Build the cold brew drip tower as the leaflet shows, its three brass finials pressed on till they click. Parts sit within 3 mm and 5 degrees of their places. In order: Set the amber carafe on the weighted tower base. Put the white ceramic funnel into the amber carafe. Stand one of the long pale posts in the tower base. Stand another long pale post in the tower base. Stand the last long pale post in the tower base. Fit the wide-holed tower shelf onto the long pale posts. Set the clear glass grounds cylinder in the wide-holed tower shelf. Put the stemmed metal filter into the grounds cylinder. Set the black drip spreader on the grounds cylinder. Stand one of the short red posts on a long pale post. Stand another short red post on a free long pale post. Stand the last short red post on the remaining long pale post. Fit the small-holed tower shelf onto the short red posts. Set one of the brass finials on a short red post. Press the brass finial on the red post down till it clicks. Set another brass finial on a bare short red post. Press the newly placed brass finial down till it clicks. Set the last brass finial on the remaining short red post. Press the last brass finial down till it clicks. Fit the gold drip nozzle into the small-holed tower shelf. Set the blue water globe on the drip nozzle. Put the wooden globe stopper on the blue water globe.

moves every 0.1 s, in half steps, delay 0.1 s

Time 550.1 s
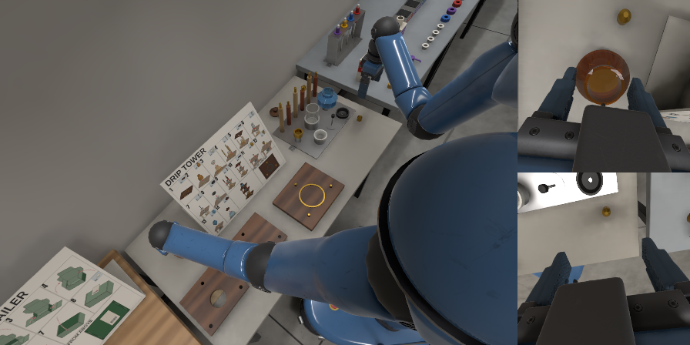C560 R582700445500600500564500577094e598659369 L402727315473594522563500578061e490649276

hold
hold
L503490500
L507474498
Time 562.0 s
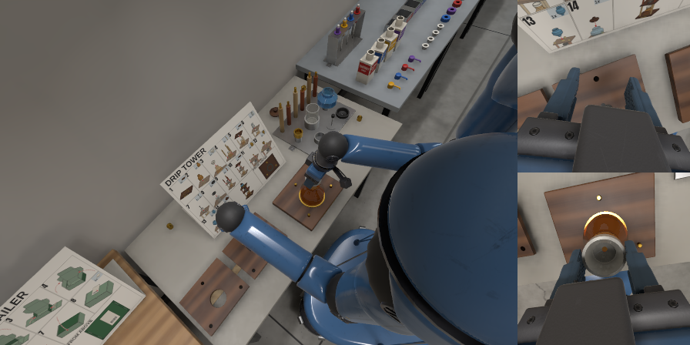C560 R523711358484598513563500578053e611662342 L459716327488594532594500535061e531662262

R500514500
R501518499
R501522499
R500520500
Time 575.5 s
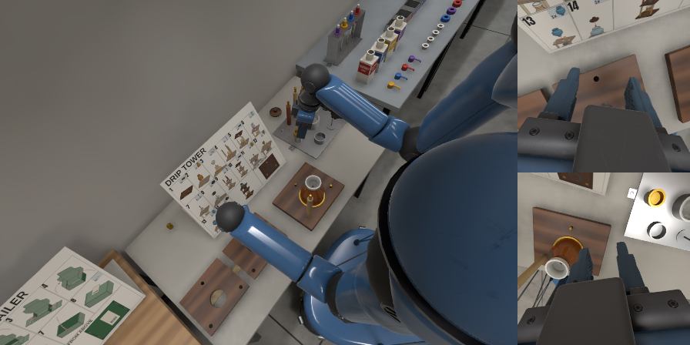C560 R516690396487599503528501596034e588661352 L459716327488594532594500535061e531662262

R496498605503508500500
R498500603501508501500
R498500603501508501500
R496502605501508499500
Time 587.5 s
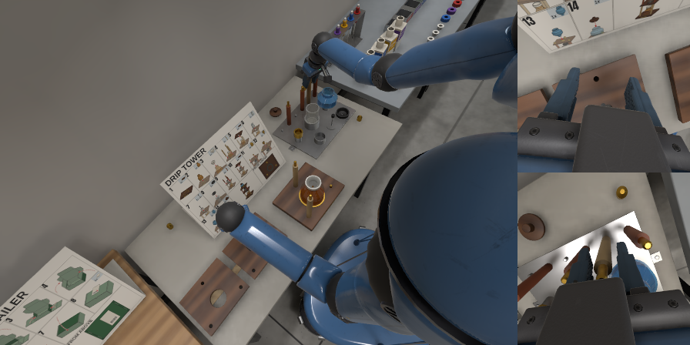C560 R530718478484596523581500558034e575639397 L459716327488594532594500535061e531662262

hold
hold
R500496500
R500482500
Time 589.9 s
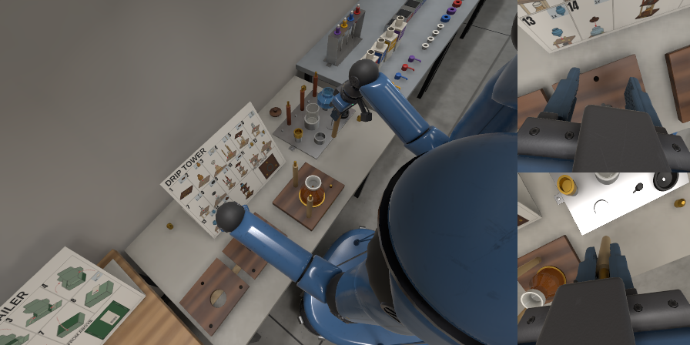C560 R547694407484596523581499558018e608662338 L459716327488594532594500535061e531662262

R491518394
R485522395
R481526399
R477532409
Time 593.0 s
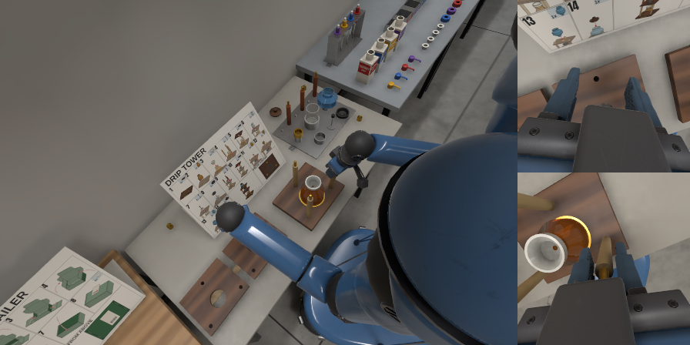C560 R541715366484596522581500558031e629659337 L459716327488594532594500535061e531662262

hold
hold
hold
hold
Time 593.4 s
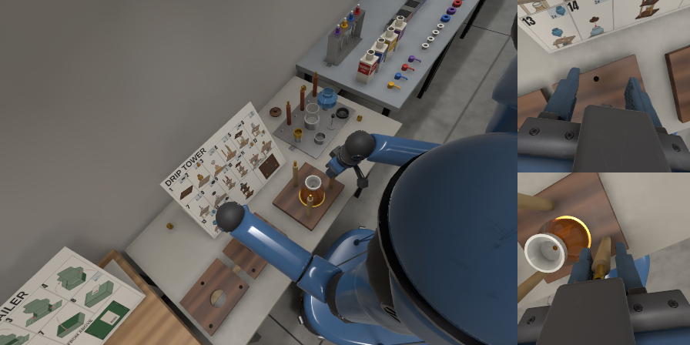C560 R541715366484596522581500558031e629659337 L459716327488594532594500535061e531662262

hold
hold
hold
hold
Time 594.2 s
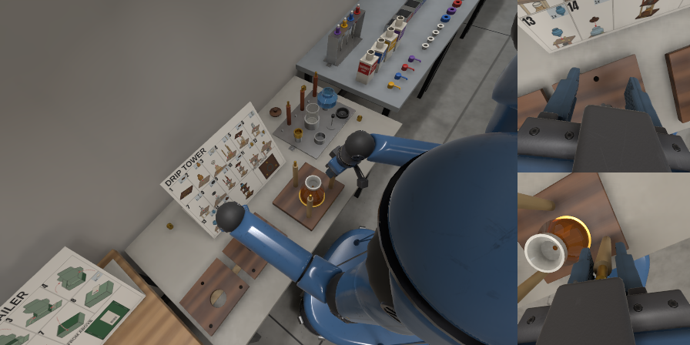C560 R541715366484596522581500558031e629659337 L459716327488594532594500535061e531662262

hold
hold
hold
hold
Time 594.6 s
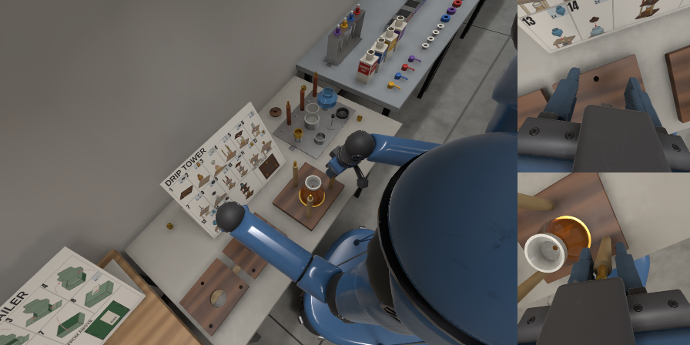C560 R541715366484596522581500558031e629659337 L459716327488594532594500535061e531662262

hold
hold
hold
hold
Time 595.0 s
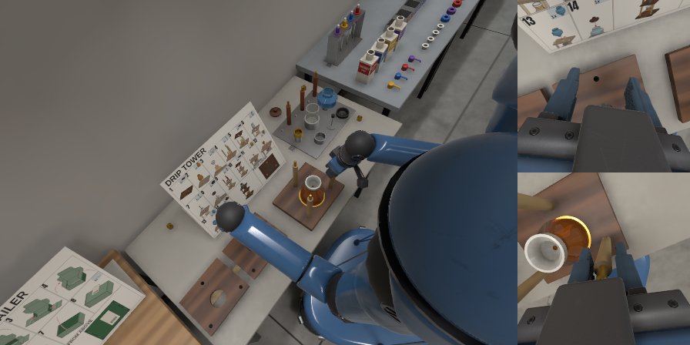C560 R541715366484596522581500558031e629659337 L459716327488594532594500535061e531662262

R500480500 L500500500500500500490
R500460500
R500446500
R500440500
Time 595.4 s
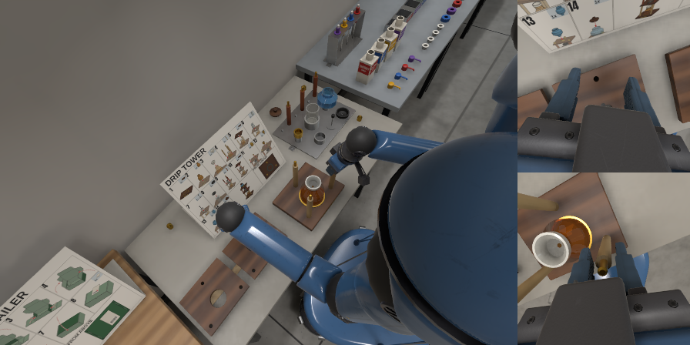C560 R541709366484596522581500558031e629659337 L459716327488594532594500535051e531662262

R500438500
R497438500500496500500
R486440498503486503500
R472444498506476505500
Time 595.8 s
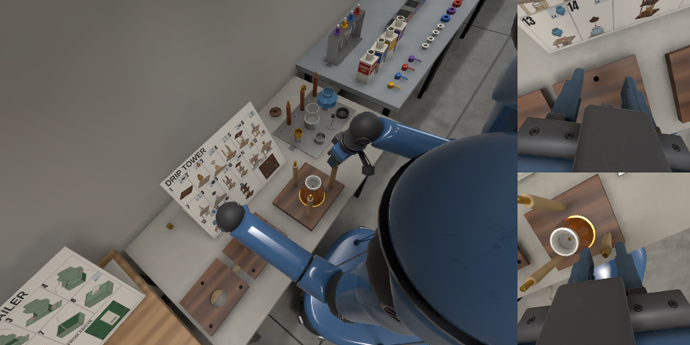C560 R540695366483596522580501561031e627660338 L459716327488594532594500535051e531662262

R459458498507470507500
R449474494509468508500
R446486494509468508500
R447492495506468508500
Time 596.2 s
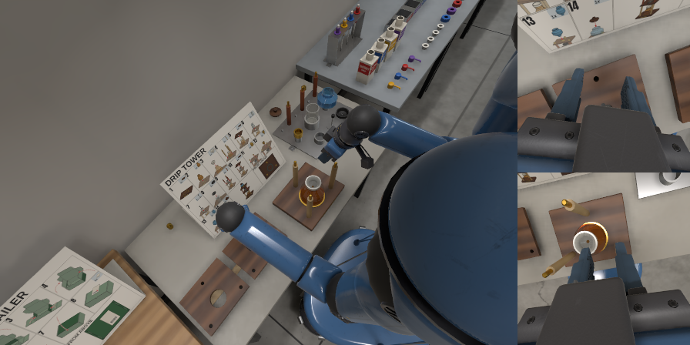C560 R531687365472593523564500577031e621661339 L459716327488594532594500535051e531662262

R449494494505468510500
R450496492506468511500
R453498492506468511500
R453498492505466510500
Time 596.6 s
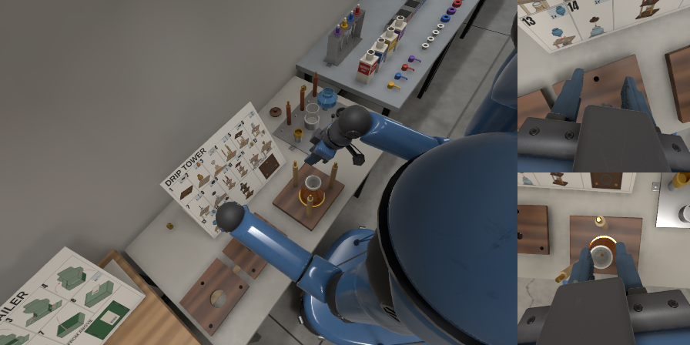C560 R519686364461590518543500590031e616662340 L459716327488594532594500535051e531662262

R452498494503466511500
R450500492503468511500
R449498491502468513500
R446496491501468511500
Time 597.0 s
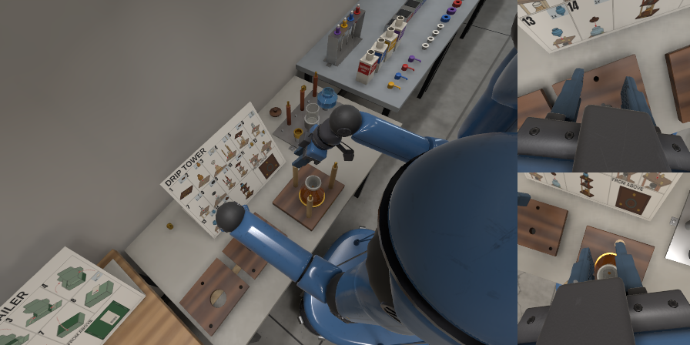C560 R507686362448585508515500599031e611662341 L459716327488594532594500535051e531662262

R444496490501470511500
R444494490500472508500
R454492494499478507500
R467494494500486506500
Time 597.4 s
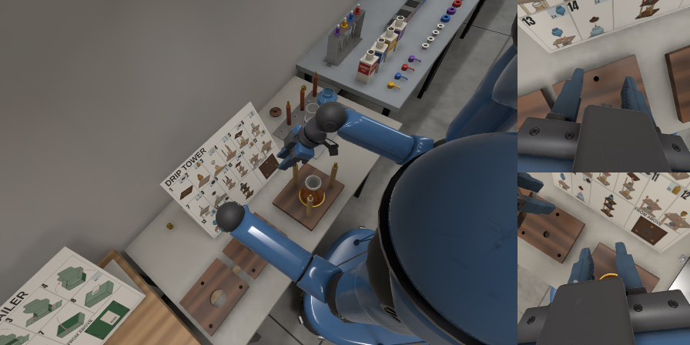C560 R496685360443582497496500600031e604663342 L459716327488594532594500535051e531662262

R483496495500494503500
hold
hold
hold
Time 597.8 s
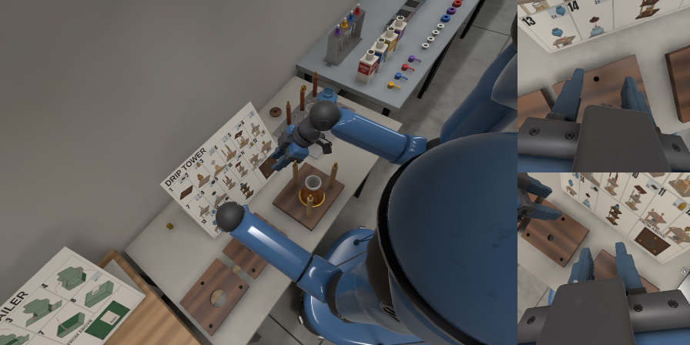C560 R493684360442581495491500600031e600663343 L459716327488594532594500535051e531662262

B499500501
B499500510
B500501527
B500501544
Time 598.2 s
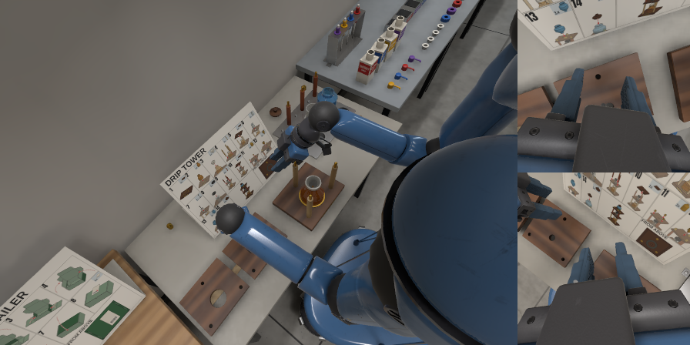C560 R492684358442581493489500599031e600663343 L458716325487594532593500537051e531662262

B499500556
B499500559
B500501556
B500501545
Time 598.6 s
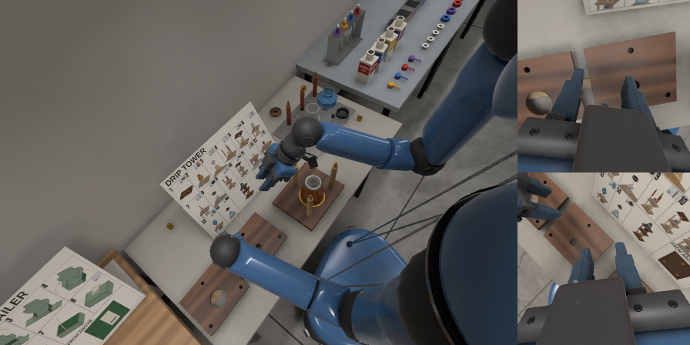C560 R481684340444581484473500596031e591663345 L454716302482594529585500552051e536662253

B499500530
hold
hold
hold
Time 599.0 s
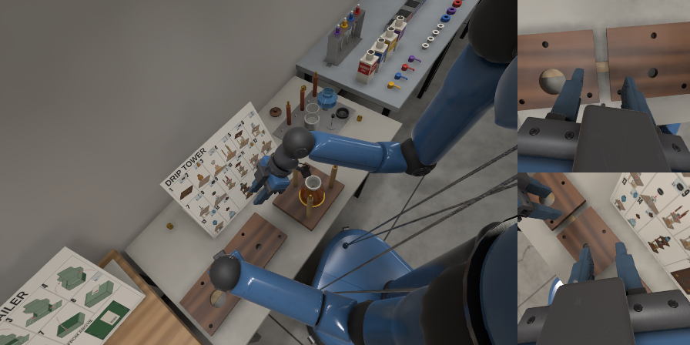C560 R478684332445581480466500594031e585663345 L453716292480594528581500559051e540662248

hold
hold
hold
hold
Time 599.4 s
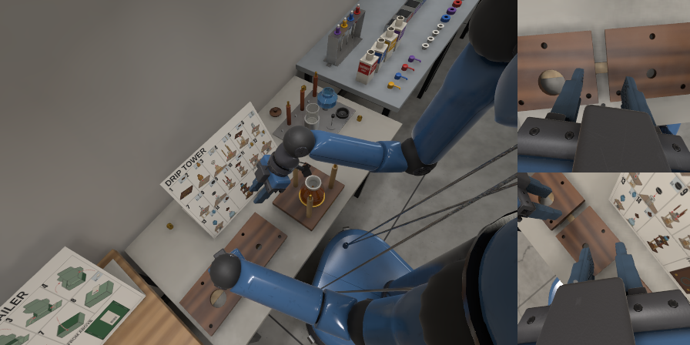C560 R478684333445581480466500594031e586663345 L453716293480594528581500558051e540662248

hold
R501500502500500500540
R500500500500500500540 L504506500505496497500
R500500500500500500540 L508516495511492491500
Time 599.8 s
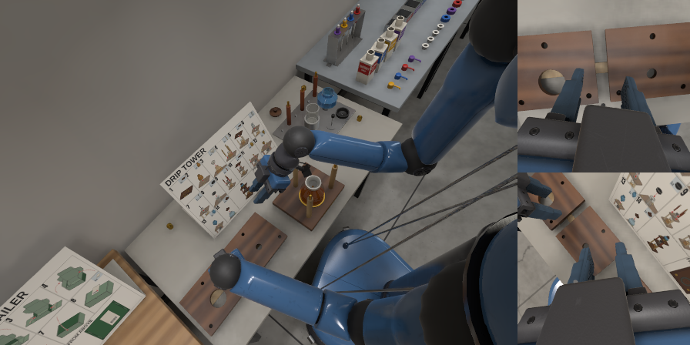C560 R478684333445581480466500594031e586663345 L453716293480594528581499559051e540662248

R500498500500500500540 L513524491517490486500
R500498500500500500540 L516526492524486485500
R500500500500500500540 L516526492525482484500
R500500500500500500532 L516522492525482484500
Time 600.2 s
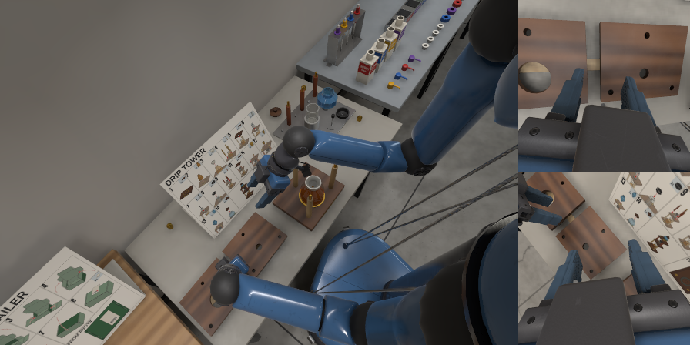C560 R478684333445581480466500594069e586663345 L456722291487590540574482565051e541663248

L513518491525482484500
L512516492526480486500
L507512493526478488500
L506510491526478488500
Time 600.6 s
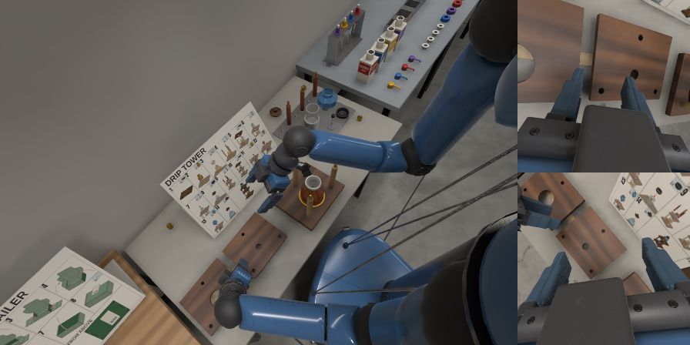C560 R478684333445581480466500594094e586663345 L459726289489582556561460569051e543663247

L506508491526480488500
L504506491524478489500
L501504490524476489500
L500502488524478489500
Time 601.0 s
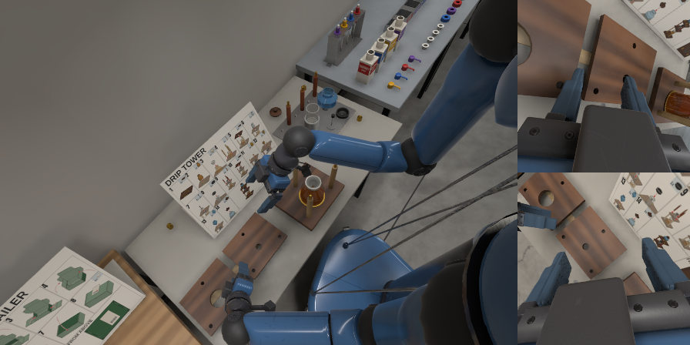C560 R478684333445581480466500594094e586663345 L460727287485571569544442569051e545663247

L499502487523476492500
L498500485523476492500
L496498483523476492500
L495498482523474492500
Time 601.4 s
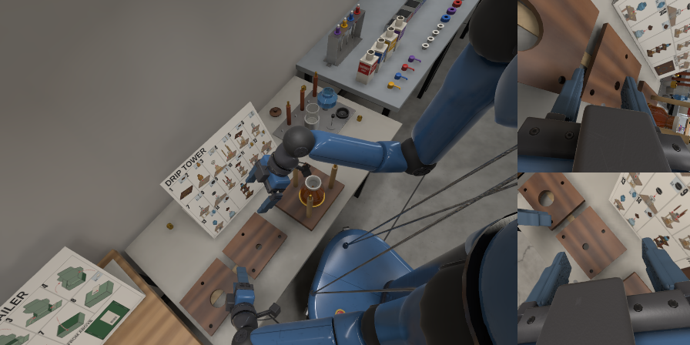C560 R478684333445581480466500594094e586663345 L459728284477558578528427563051e546663247

L494498480523474492500
L492498477523474495500
L491498475521474496500
L491498475520474494500
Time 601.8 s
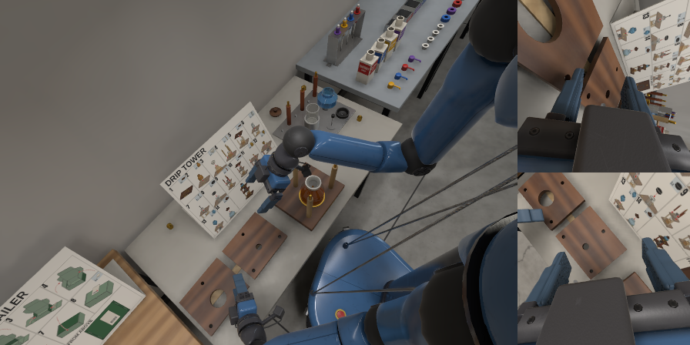C560 R478684333445581480466500594094e586663345 L458727279461544581511415551051e548663248

L492496472522472493500
L492496469523472495500
L493498467521472496500
L492500465521472496500
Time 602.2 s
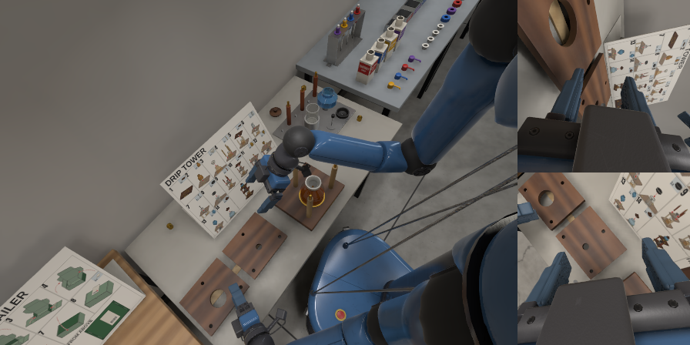C560 R478684333445581480466500594094e586663345 L456727273448534578499408539051e549662248

L494500464521472496500
L495498463519472497500
L497500462517472496500
L496500464517474496500
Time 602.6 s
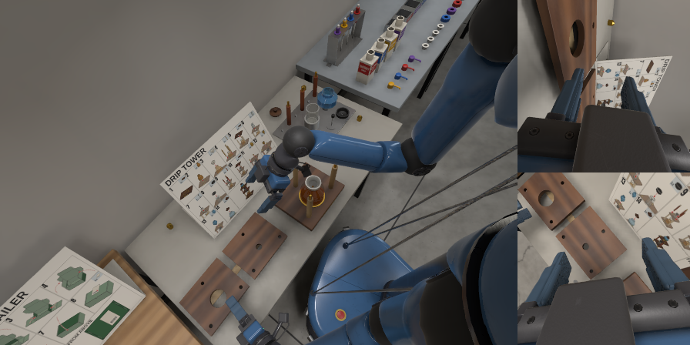C560 R478684333445581480466500594094e586663345 L455726264433524570489403523051e551662249

L499502472513480499500
L500502481509488499500
L498500489504494500500
hold
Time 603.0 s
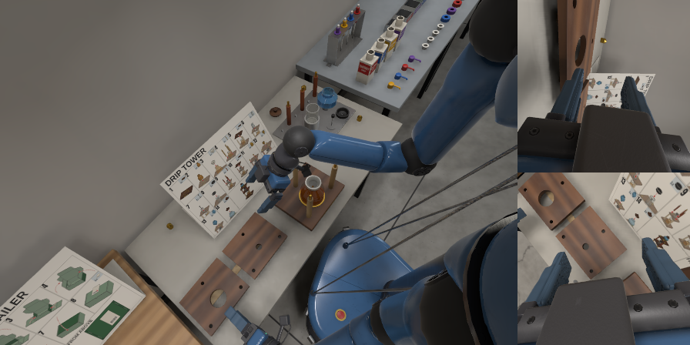C560 R478684333445581480466500594094e586663345 L454727259424519563485402512051e551662250

hold
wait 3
L501500502
hold
hold
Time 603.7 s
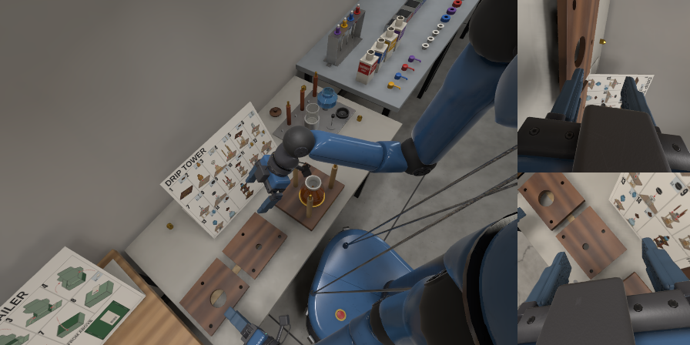C560 R478684333445581480466500594094e586663345 L454727259424519562486402512051e551662250

hold
L502518499
L502538499
L499546498
L497544499
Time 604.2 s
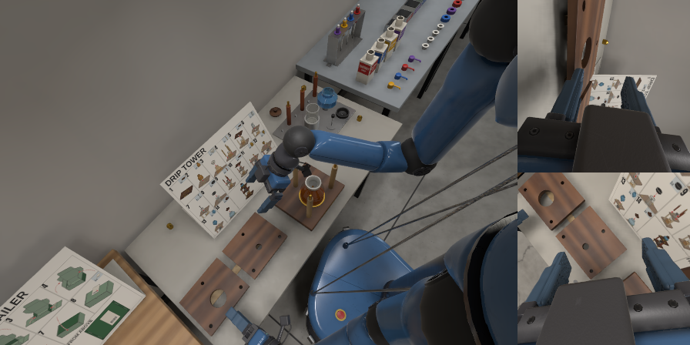C560 R478684333445581480466500594094e586663345 L454731259424519562486402512051e548663248

L492534505
L489520512499500498500
L485510514
L484502515
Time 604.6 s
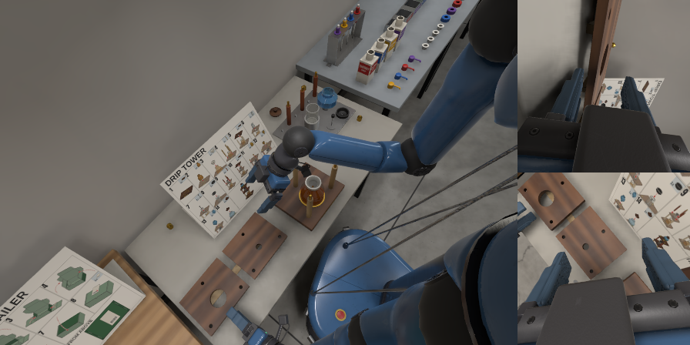C560 R478684332445581480466500594094e586663345 L452739260424519562485402512051e538662244

L483500514
L483500514
L483500514
L484500512
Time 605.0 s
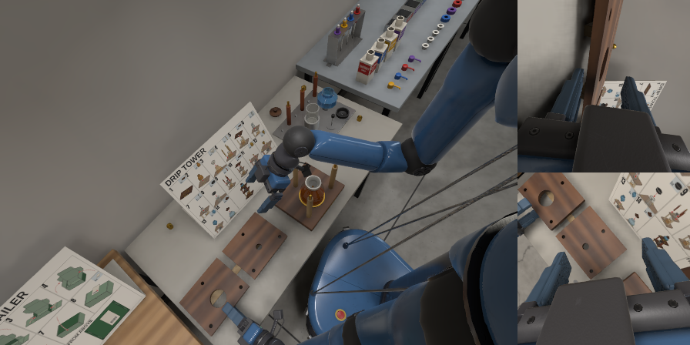C560 R478684333445581480466500594094e586663345 L448739264424519562485402512051e536662243

hold
L498498501
L500498500
hold
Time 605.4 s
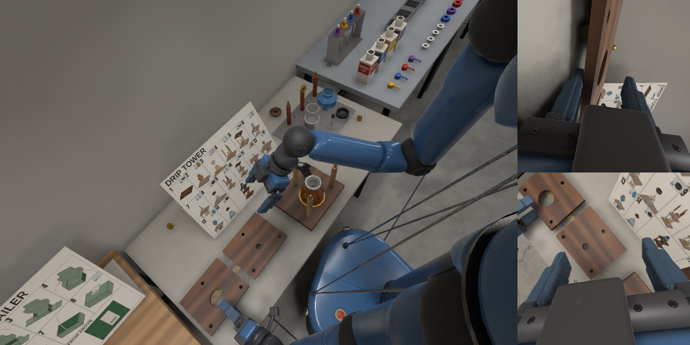C560 R478684333445581480466500594094e586663345 L447739265424519562485402512051e535662243

L500500500500500500460
L500500500500500500460
L500500500500500500460
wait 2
L500498500500500500465
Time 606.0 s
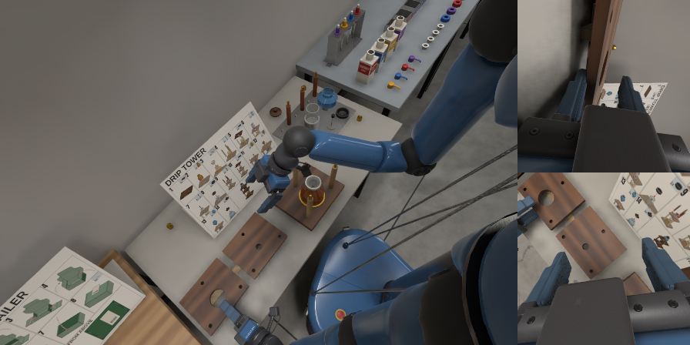C560 R478684333445581480466500594094e586663345 L447739265424519562485402512035e535662243

hold
hold
hold
hold
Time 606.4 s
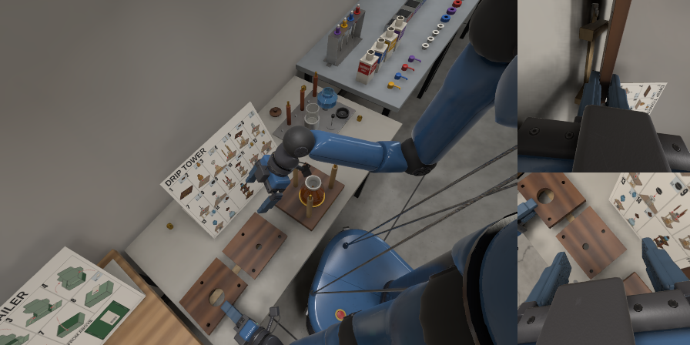C560 R478684333445581480466500594094e586663345 L447739265424519562485402512013e535662243

L502502499
L502492499
L502476499
L502456503501500502500
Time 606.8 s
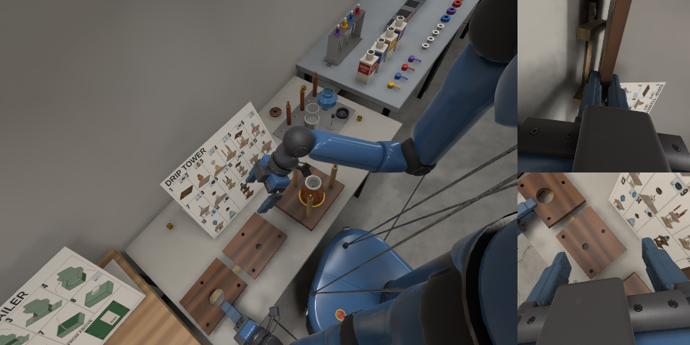C560 R478684333445581480466500594094e586663345 L447737265424520562484402513012e539662245

L499438510503502505500
L498424527506506506500
L496414545506510506500
L494414558507512507500
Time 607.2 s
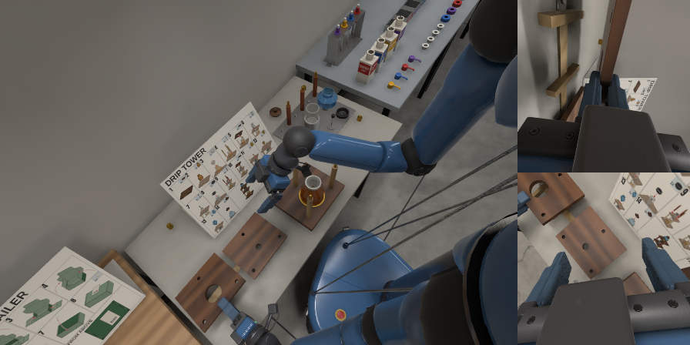C560 R478684333445581480466500594094e586663345 L446723269426517565487402511012e551662248

L493418566508514509500
L493424571509516511500
L492426574509516511500
L493428575510514508500
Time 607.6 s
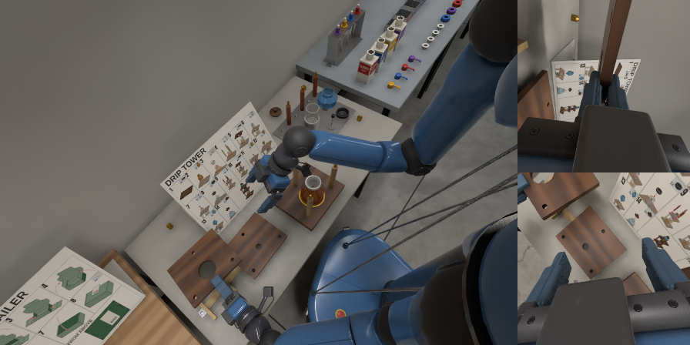C560 R478684333445581480466500594094e586663345 L445706284433510573494400507012e555662247

L493428575509514506500
L495432570507512507500
L494436561506510506500
L496450545505508504500
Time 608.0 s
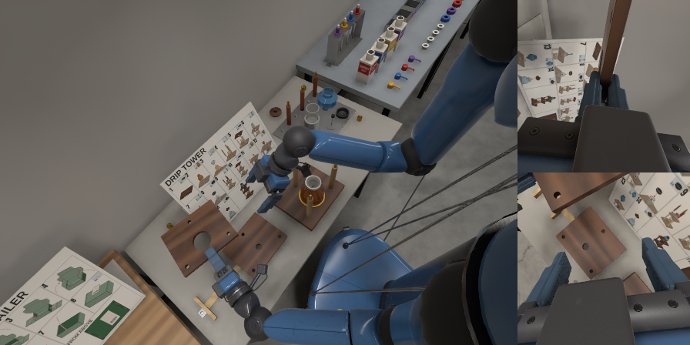C560 R478684333445581480466500594094e586663345 L443692299439503579498400503012e554662246

L498466530
L498480515
hold
hold
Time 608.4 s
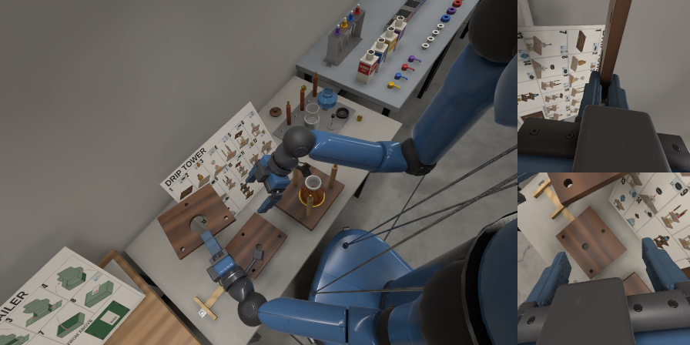C560 R478684333445581480466500594094e586663345 L443685306442501581499400501012e553662245

L501500497503500501500
hold
L500498500501500502500
hold
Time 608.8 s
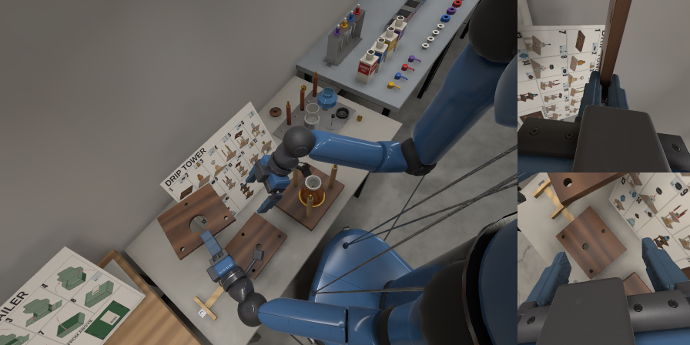C560 R478684333445581480466500594094e586663345 L443685306442500581500400500012e553662245

hold
B499498501
B496494502
B494488504
B491484506
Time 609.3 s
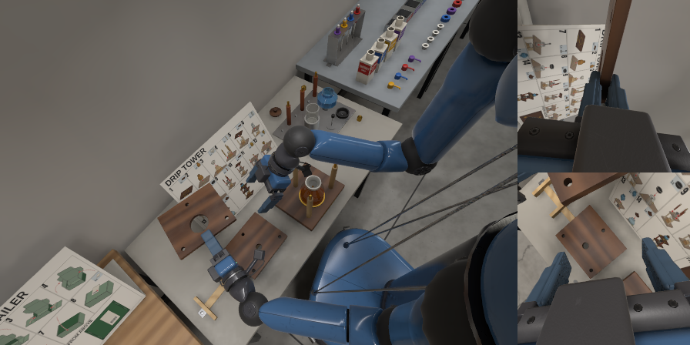C560 R479684333445581480465500594094e588663347 L444685306441500581499400500012e555662247

B489480508
B487476509
B485472510
B483468511
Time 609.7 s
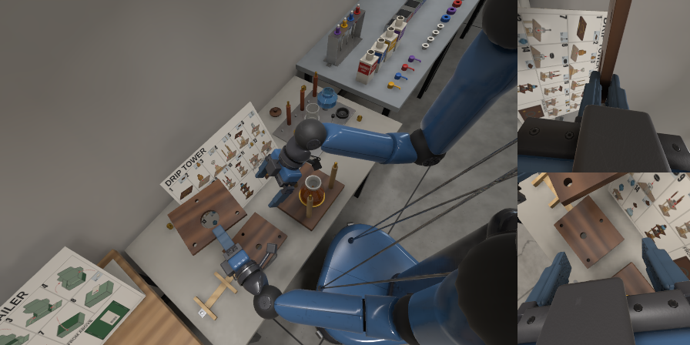C560 R487684337446581478463500593094e593663352 L452685310439500579500400500012e563662251

B481465513
B480462514
B478460515
B477458516
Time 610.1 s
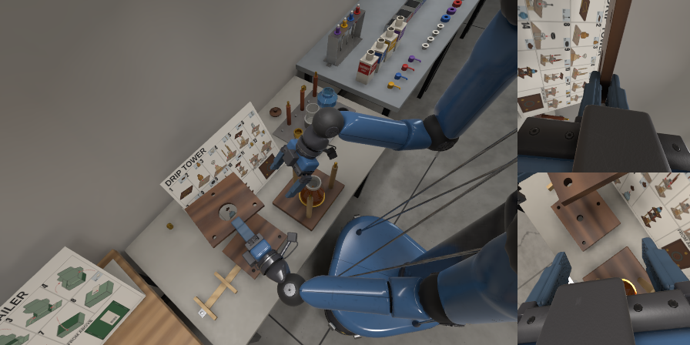C560 R499684344447581476459500591094e604663362 L466685315436500577500400500012e578662261

B476456517
B476454517
B476453517
B475453517
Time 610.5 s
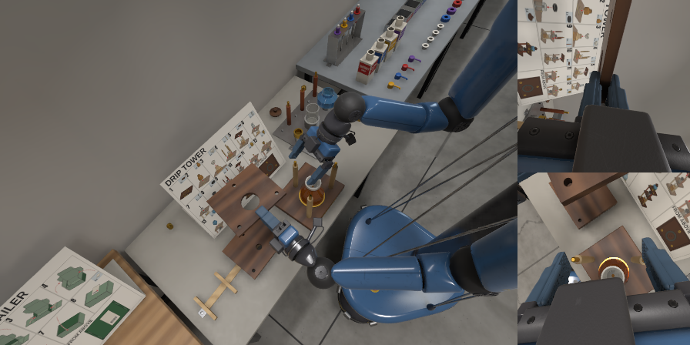C560 R514684353448581473455500589094e618663377 L483685323432500573500400500012e597662274

B475453517
B475453517
B476454517
B476456516
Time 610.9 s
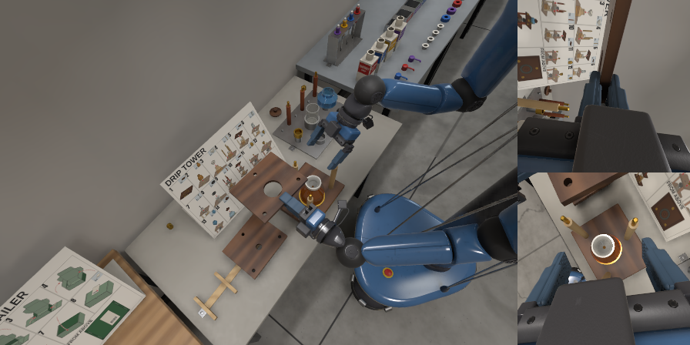C560 R531684366450581470449500586094e635663398 L502684334428500569500400500012e621662294

B477458516
B478460515
B480463514
B482466513
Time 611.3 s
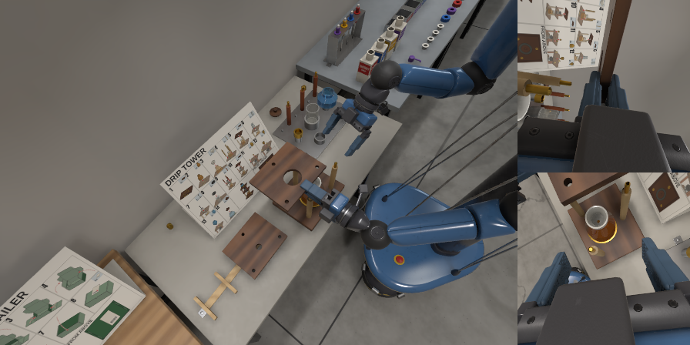C560 R542684375451581468446500584094e644663409 L514684341425500566500400500012e633662305

R499500498 B483469512
B485472510
B487476508
B490480507
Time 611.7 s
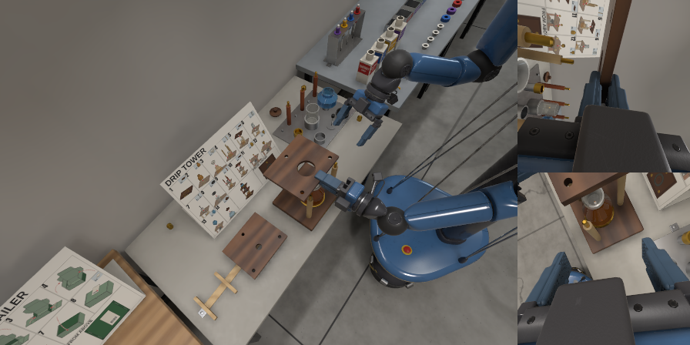C560 R552684383452581466443500582094e653663423 L525684349423500563500400500012e647662318

B492485506
B494489504
B496494502
hold
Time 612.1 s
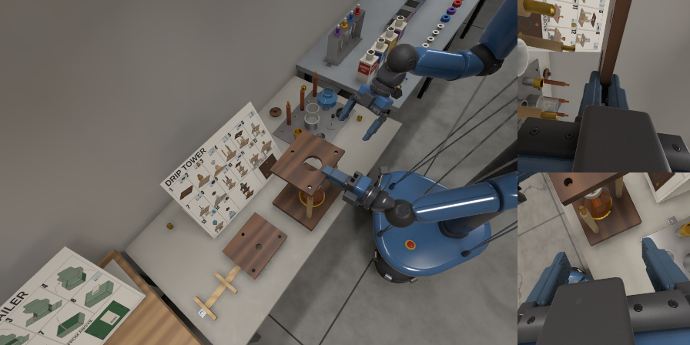C560 R556684387453581466442500581094e656663427 L529684352422500562500400500012e652662323

hold
hold
hold
hold
